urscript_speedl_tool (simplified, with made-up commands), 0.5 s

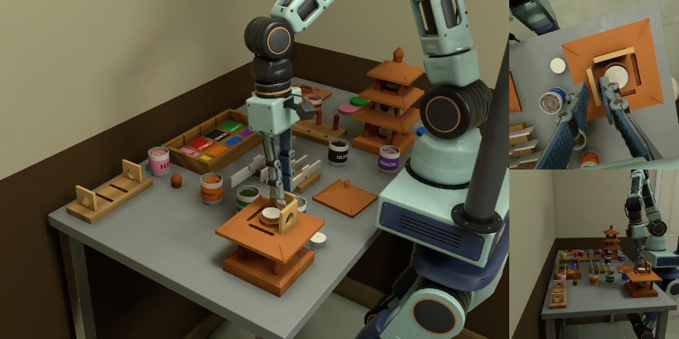R 71 578 931, 13 99 -10, -57 -1 -82, 20. Base. Camera 748, 2 51 86, 100 -4 0

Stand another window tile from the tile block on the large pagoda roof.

speedl(in_tool([-0.101, -0.002, -0.069, -0.07, 0.00, 0.41]), a=5)
rq_move(213)
set_base([0.000, 0.000, 0.000])
